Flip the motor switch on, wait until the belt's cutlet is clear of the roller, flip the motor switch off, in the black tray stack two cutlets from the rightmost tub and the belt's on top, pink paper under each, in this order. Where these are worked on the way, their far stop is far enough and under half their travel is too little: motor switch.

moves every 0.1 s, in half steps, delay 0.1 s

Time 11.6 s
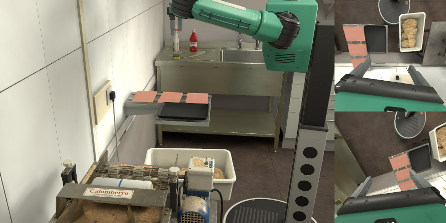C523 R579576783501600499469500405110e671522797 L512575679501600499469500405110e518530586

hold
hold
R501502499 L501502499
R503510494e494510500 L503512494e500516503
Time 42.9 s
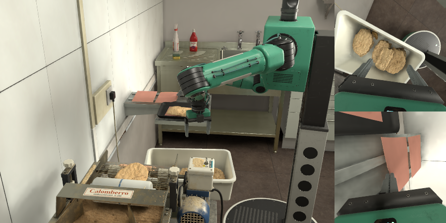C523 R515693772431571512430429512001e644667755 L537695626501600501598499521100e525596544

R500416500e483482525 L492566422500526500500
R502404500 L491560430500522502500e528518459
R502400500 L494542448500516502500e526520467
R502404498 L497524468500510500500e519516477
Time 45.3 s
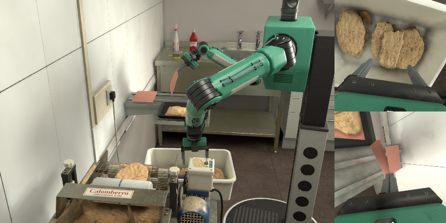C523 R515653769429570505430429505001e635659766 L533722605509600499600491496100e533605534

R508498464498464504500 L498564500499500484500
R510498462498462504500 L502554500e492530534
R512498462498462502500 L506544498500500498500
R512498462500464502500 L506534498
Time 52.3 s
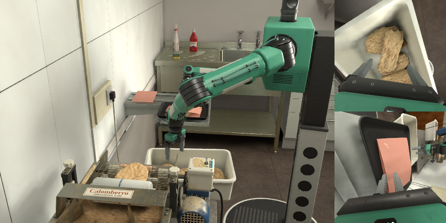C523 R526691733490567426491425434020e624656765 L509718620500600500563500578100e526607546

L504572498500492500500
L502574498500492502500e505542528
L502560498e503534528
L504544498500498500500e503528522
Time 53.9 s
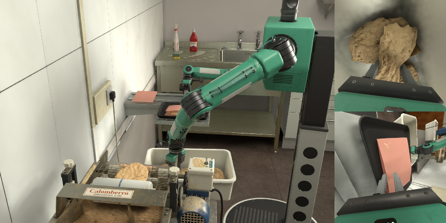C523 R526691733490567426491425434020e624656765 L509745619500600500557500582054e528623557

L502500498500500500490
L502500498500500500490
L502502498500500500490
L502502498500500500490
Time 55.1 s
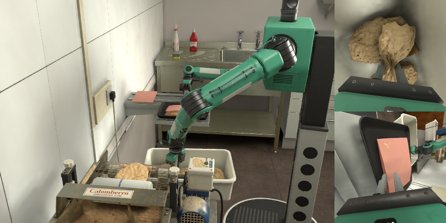C523 R526691733490567426491425434020e624656765 L509745620500600500558500582037e528623556

L502498500500500500497
hold
hold
hold
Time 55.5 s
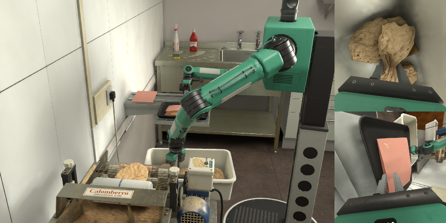C523 R526691733490567426491425434020e624656765 L509744620500600500558500581038e528623556

hold
L502492494
L502480492500498500500
L500464494
L500448498500498500500
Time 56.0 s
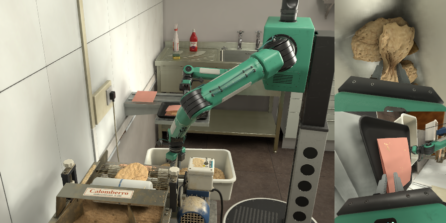C523 R526691733490567426491425434020e624656765 L509742619500600500557500582037e528622555

L502432500500496500500
L502418500500494500500
L502404500500490500500e493448472
L502394500500488500500e493442472
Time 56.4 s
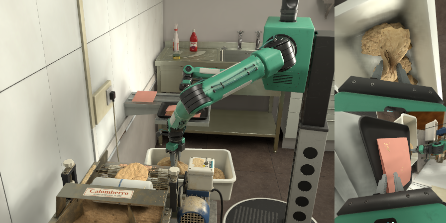C523 R526691733490567426491425434020e624656765 L509727619500600500554500584037e527614549

L502390504500488500500e497446472
L504390508500486500500e499450476
L507392520500486500500e494454492
L509394532500488500500e492458500
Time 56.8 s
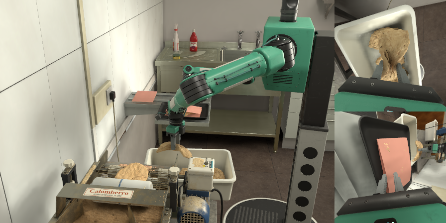C523 R526691733490567426491425434020e624656765 L509703620499600500546500589037e527602542

L512402545500488498500e485464519
L514408555500486498500e481468531
L515410563500486500500e478468539
L517412563500488500500e478466543
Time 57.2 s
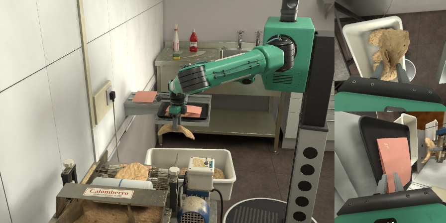C523 R526691733490567426491425434020e624657765 L512682631500600500537500593037e524593544

L515416559500490500500
L514428551500490500500
L510446537500492500500
L507466522500496500500
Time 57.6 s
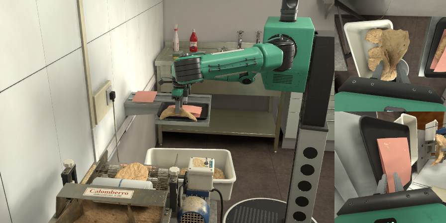C523 R526691733490567426491425434020e624656765 L514666643500600500529500596037e520586552

L504482508500498500500
hold
L502498498
hold
hold
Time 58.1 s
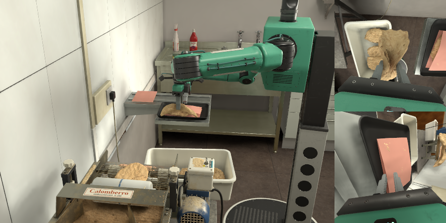C523 R526691733490567426491425434020e624656765 L515663645500600500528500596037e520584554

hold
R504492508500500500510 L503498512
R505482520 L505498526
R504468540500506500500 L510496552500498500500
R502460554500512500500 L513496577500496500500
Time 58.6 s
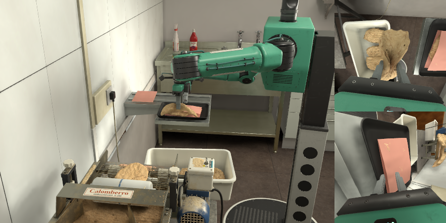C523 R526689735490567426491425434030e625656766 L515663647500600500528500596037e519585557

R495458556500522500500 L514496595e482506593
R488462548500532500500e517492515 L515494601502496502500e486504599
R486468541500536500500 L515494603502496502500e489502604
R484472535500536498500 L515496601500496500500
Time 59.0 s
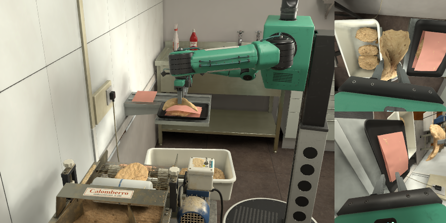C523 R524681746478567429480426436030e628652771 L517663667500600500525500597037e515586576

R478470535502536498500 L513492603
R476478533502536500500 L515496601502496500500
R473484529500536500500 L515496601
R469488527500536500500 L515496603502496502500
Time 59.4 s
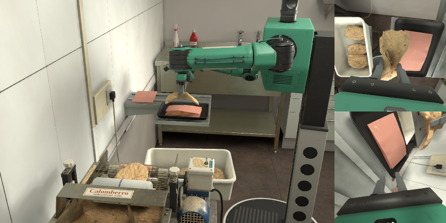C523 R520676755461568438463427443030e632653773 L520663690500600500522500597037e515588598

R465492526502536500500 L515502601502496502500
R465496524502536500500 L514512593502496500500
R461498522500536500500 L509540562
R459502522500536498500 L503566526
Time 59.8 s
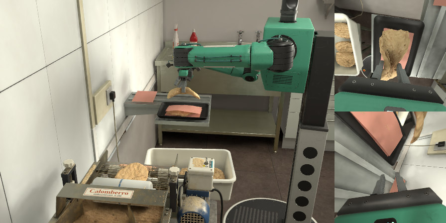C523 R512675761446568451448427455030e632654772 L524664712500600500520500598037e521591620

R455504520502538498500 L500574504500500502500
R455506518502536500500 L500568496
R457508518502536500500 L500556496
R457508520502536500500 L502544496
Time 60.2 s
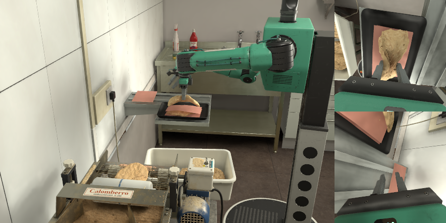C523 R502676766435569468437428471030e628656769 L524679716500600500519500598037e524600626

R457508520502536498500 L502534498
R457508520502536498500 L502526496502500500540
R457508520502536500500 L502512496502500500540
R459508520502536500500 L500502496500500500540
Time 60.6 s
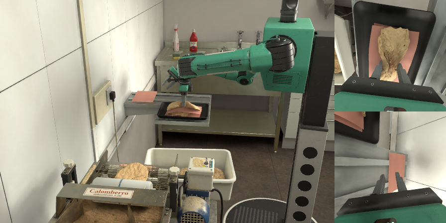C523 R492679771430570487431429489030e621657763 L524688716500600500519500598052e526605627

R461506518500534500500 L502498498500500500536
R467506515500530500500
R477502511502522500500
R488500505502512498500
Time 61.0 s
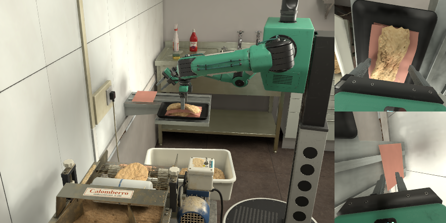C523 R483681776429570505430429506030e612658757 L524689716500600500519500598110e526605627

R496498502502506500500
hold
R502496498500500500500
hold
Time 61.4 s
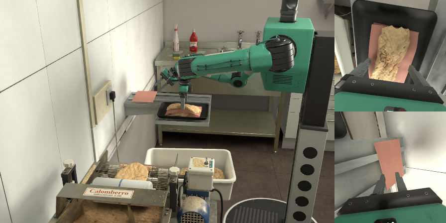C523 R481682777430571510430429510030e610658755 L524689716500600500519500598110e526605627

hold
hold
R502496496 L500498496
L500498494
hold
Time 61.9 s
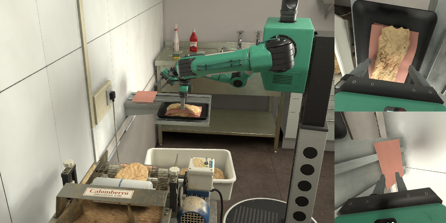C523 R481681777430571510430429510030e610658755 L524689716500600500519500598110e526605627

R500498496
hold
hold
R498506498e494484496 L502484498500502500500
R494516500500498500500e490484494 L502468496500506500500
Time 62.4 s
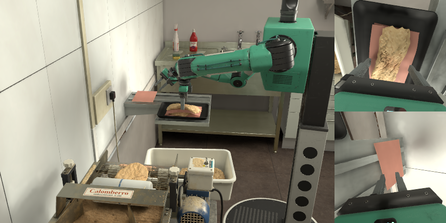C523 R481682777430571510430429510030e610658755 L524688716500600500519500598110e525605626

R488530501500496500500 L500444494500510500500
R486544503500494500500 L499426486500514500500
R486540503 L490420459500518500500
R492534500 L483436429500520500500
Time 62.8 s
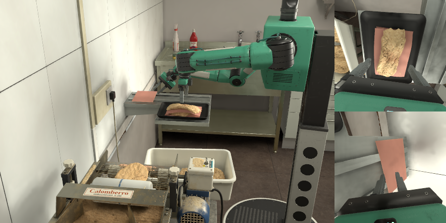C523 R478690778430571508430429508030e608656754 L523675714500600500528500596110e523598624

R494524498 L478454407500520500500
R492518498 L475468397500520500500
R486508499 L475478397500518500500
R482502501500498500500 L475480395498518500500
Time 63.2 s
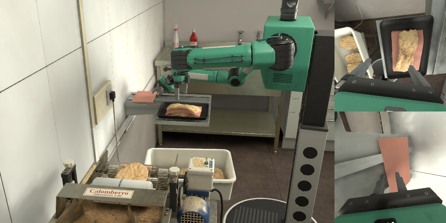C523 R476695778430571508430429508030e606655752 L518667694499600501542500591110e517590606

R482498499 L475480395498518500500
R484496499500500500470 L473478395500518500500
R492496500 L475478397500518498500
L475478397498518498500e508480404
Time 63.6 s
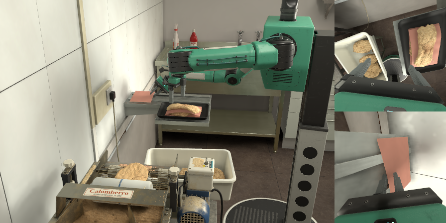C523 R471696778430571507429430507008e601653751 L512662672499600501554500584110e515586583

L475478397498518500500e512476410
Re494498502 L475478397500520500500
L475480395500520500500
R500492500 L475478397498518500500
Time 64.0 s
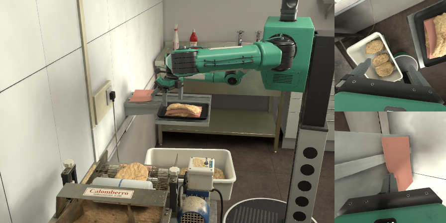C523 R471696778430571507429430507001e601653751 L506658649500600501566499575110e518581561

R502488498 L475480397498518500500
R502474498 L475478399500518500500
R502452500 L477478399498518500500
R502434500 L475478397498518500500
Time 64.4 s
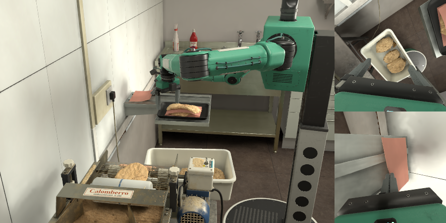C523 R471692778430571507429430507001e601652752 L500654627500600501576499565110e525579541

R502414500500500502500 L475478397500518500500
R502406498 L475478397500518500500e547490436
R502402498 L475478399498518500500e545490444
R502404500 L475478399498518500500e546496446
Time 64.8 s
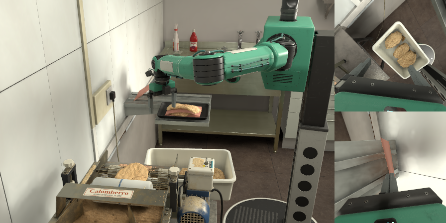C523 R471673778430571507430429507001e600650755 L493649604500600501584499554110e536578524

R502410502 L475478399498518500500e546500450
R502426500 L477480399498518500500e542498460
R502446500 L477480399500518500500e542498462
R502468500 L477478399500518502500
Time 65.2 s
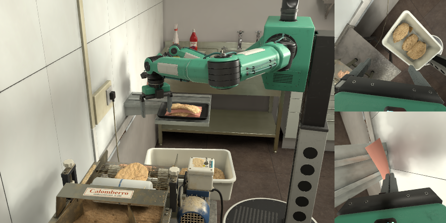C523 R471656778430571507430429507001e598645758 L487645582501600500591499542110e547577512

R502482500 L477480397498518502500
L479484397498518500500
L479484397498518500500
L481484397498520500500
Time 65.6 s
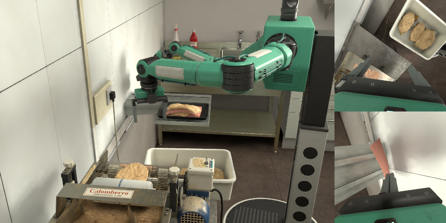C523 R471653778430571507430429507001e597644759 L482641559500600501596499529110e557578505

R504498502 L481486397500520500500
L483490397500518500500
L485490395498518500500
L485490397498518502500
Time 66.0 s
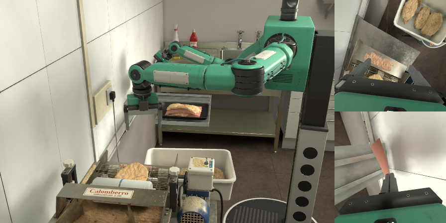C523 R471653778430571507430429507001e597644759 L477639536501600501599499514110e563579500

L485492397498518502500
L487494397500518500500
Re494498498 L487496395500520500500e494494504
L489498395498520500500e490490508
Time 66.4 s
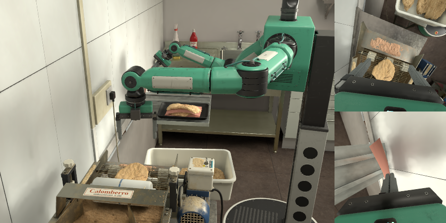C523 R471653778430571507430429507001e597644759 L473638513501600501600499500110e566579499

L488496405498516502500e484494509
L490498415498514500500e477500513
L495496440498512500500
L498496466
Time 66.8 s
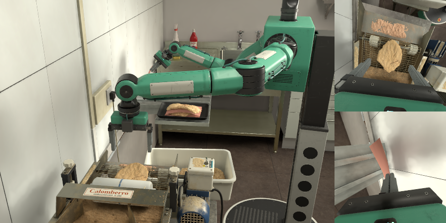C523 R471653778430571507430429507001e597644759 L470638492501600501599499488110e564578500

L501496486498502502500
hold
hold
L502498502500500500500
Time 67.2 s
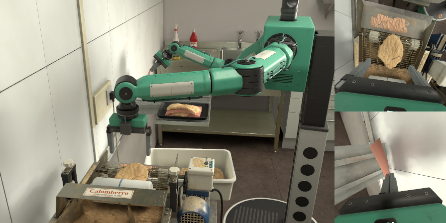C523 R471653778430571507430429507001e597644759 L470638489500600500599500486110e563578501

L502498500
hold
L504496502
hold
R504498502
